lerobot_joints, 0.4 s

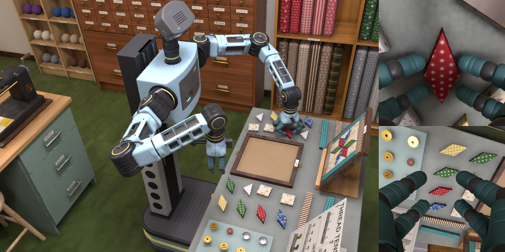R joints 126 86 -105 126 -76 105 116, 350 -336 262, 0 0 -100, -27 96 0, 30, tips 19 -23 131, 19 23 131, -19 23 131, -19 -23 131. L joints 84 39 -108 87 -94 68 -102, 501 189 3, -1 0 -100, -88 -47 1, 28, tips 19 22 109, 19 -22 109, -19 -22 109, -19 22 109. Torso joints 647. Base. Camera 704 -1212 1250, -35 68 -64, 92 38 -10
{"right_j1.pos": 126.0, "right_j2.pos": 86.4, "right_j3.pos": -105.0, "right_j4.pos": 126.1, "right_j5.pos": -75.5, "right_j6.pos": 105.3, "right_j7.pos": 116.0, "right_grip.pos": 27, "right_thumb_x.pos": 18.6, "right_thumb_y.pos": -23.3, "right_thumb_z.pos": 131.5, "right_index_x.pos": 18.6, "right_index_y.pos": 22.6, "right_index_z.pos": 131.0, "right_middle_x.pos": -18.6, "right_middle_y.pos": 22.6, "right_middle_z.pos": 131.0, "right_ring_x.pos": -18.6, "right_ring_y.pos": -22.9, "right_ring_z.pos": 131.0, "left_j1.pos": 83.9, "left_j2.pos": 38.9, "left_j3.pos": -108.4, "left_j4.pos": 87.2, "left_j5.pos": -93.7, "left_j6.pos": 67.6, "left_j7.pos": -102.2, "left_grip.pos": 25, "left_thumb_x.pos": 18.6, "left_thumb_y.pos": 22.1, "left_thumb_z.pos": 109.3, "left_index_x.pos": 18.6, "left_index_y.pos": -22.3, "left_index_z.pos": 109.4, "left_middle_x.pos": -18.6, "left_middle_y.pos": -22.3, "left_middle_z.pos": 109.4, "left_ring_x.pos": -18.6, "left_ring_y.pos": 22.4, "left_ring_z.pos": 109.4, "t1.pos": 646.9, "forward.pos": 0.0, "left.pos": 0.0, "turn_left.pos": 0.0}

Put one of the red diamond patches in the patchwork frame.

{"right_j1.pos": 126.0, "right_j2.pos": 86.4, "right_j3.pos": -105.0, "right_j4.pos": 126.1, "right_j5.pos": -75.5, "right_j6.pos": 105.3, "right_j7.pos": 116.0, "right_grip.pos": 27, "right_thumb_x.pos": 18.6, "right_thumb_y.pos": -23.5, "right_thumb_z.pos": 131.5, "right_index_x.pos": 18.6, "right_index_y.pos": 23.0, "right_index_z.pos": 131.1, "right_middle_x.pos": -18.6, "right_middle_y.pos": 23.0, "right_middle_z.pos": 131.1, "right_ring_x.pos": -18.6, "right_ring_y.pos": -23.3, "right_ring_z.pos": 131.1, "left_j1.pos": 83.9, "left_j2.pos": 38.8, "left_j3.pos": -108.4, "left_j4.pos": 87.2, "left_j5.pos": -93.7, "left_j6.pos": 67.5, "left_j7.pos": -102.1, "left_grip.pos": 13, "left_thumb_x.pos": 18.6, "left_thumb_y.pos": 13.8, "left_thumb_z.pos": 109.3, "left_index_x.pos": 18.6, "left_index_y.pos": -14.5, "left_index_z.pos": 109.4, "left_middle_x.pos": -18.6, "left_middle_y.pos": -14.5, "left_middle_z.pos": 109.4, "left_ring_x.pos": -18.6, "left_ring_y.pos": 14.5, "left_ring_z.pos": 109.4, "t1.pos": 646.9, "forward.pos": -0.1, "left.pos": -0.1, "turn_left.pos": 0.0}
